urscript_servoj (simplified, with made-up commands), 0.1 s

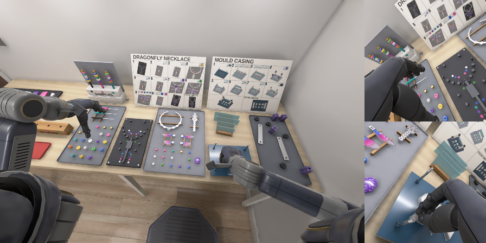R joints 73 53 -128 122 3 -71 74, 367 -156 37, 1 0 -100, 100 0 1, 0, tips 14 43 124, 24 50 125, 6 51 124, -10 41 62, -21 40 57. L joints 89 54 -61 119 58 -92 9, 402 369 230, 0 0 -100, -100 0 0, 96, tips 15 12 123, 21 -106 124, 4 -106 125, -13 -107 122, -28 -104 102. Torso joints 659. Base. Camera 104 8 663, 61 5 -79, 9 -100 0
right: servoj([1.2659, 0.9259, -2.2421, 2.1272, 0.0529, -1.2311, 1.2922])
right: rq_move(255)
right: set_thumb([0.014, 0.043, 0.124])
right: set_index([0.024, 0.050, 0.125])
right: set_middle([0.006, 0.051, 0.124])
right: set_ring([-0.010, 0.041, 0.062])
right: set_little([-0.021, 0.040, 0.057])
left: servoj([1.5499, 0.9370, -1.0731, 2.0714, 1.0099, -1.6064, 0.1558])
left: rq_move(0)
left: set_thumb([0.015, 0.012, 0.123])
left: set_index([0.021, -0.106, 0.124])
left: set_middle([0.004, -0.106, 0.125])
left: set_ring([-0.013, -0.107, 0.122])
left: set_little([-0.028, -0.104, 0.102])
set_torso([0.659])
set_base([0.000, 0.000, 0.0000])

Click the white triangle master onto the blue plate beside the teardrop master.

right: servoj([1.2669, 0.9215, -2.2559, 2.1065, 0.0496, -1.2185, 1.2954])
right: rq_move(254)
right: set_thumb([0.015, 0.050, 0.121])
right: set_index([0.023, 0.046, 0.124])
right: set_middle([0.006, 0.048, 0.123])
right: set_ring([-0.010, 0.041, 0.061])
right: set_little([-0.021, 0.040, 0.055])
left: servoj([1.5444, 0.9409, -1.0712, 2.0688, 1.0108, -1.6075, 0.1592])
set_torso([0.658])
set_base([0.000, 0.000, 0.0004])
